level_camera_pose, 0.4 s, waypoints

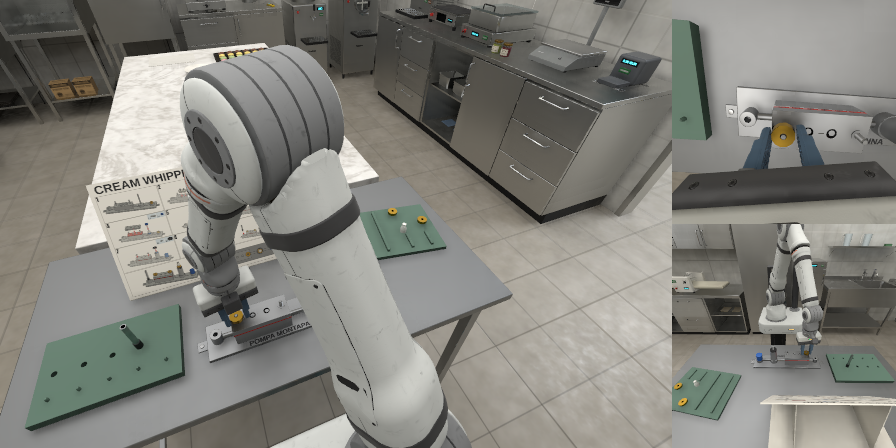R -219 635 382, 0 100 0, 86 0 52, 31. Base. Camera 715, 0 68 73, 100 0 0
R445659346500600500586500552031 B500500500

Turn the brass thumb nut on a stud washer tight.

R445659345500600500583500556023
